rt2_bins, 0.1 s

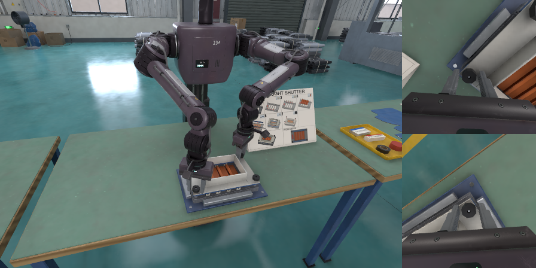R 616 -176 873, 0 0 -100, -47 -88 0, 38. L 469 68 872, -1 0 -100, 61 -79 0, 38. Base. Camera 1129 -311 1449, -81 23 -54, 26 97 3

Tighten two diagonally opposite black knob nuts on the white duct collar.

0 128 128 128 128 128 170 167 128 128 128 128 128 170 167 128 128 128
